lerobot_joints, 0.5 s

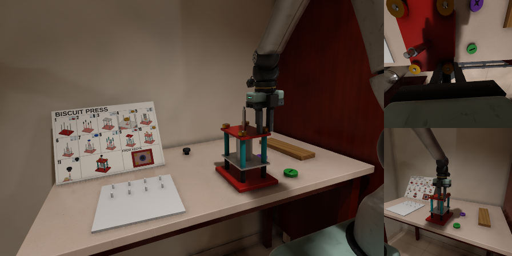R joints -3 16 -14 115 5 49 165, 475 -64 193, 0 0 -100, 2 -100 0, 27. Torso joints 517. Base. Camera -114 386 387, 92 -31 -24, -34 -94 -6
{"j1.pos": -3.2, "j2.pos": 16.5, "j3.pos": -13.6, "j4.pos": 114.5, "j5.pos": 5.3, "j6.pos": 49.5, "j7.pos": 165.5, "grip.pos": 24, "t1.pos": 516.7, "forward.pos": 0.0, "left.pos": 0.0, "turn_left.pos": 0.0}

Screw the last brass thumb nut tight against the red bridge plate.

{"j1.pos": -3.4, "j2.pos": 16.3, "j3.pos": -13.7, "j4.pos": 114.4, "j5.pos": 5.2, "j6.pos": 49.8, "j7.pos": 166.2, "grip.pos": 33, "t1.pos": 516.8, "forward.pos": 0.0, "left.pos": 0.1, "turn_left.pos": 0.0}
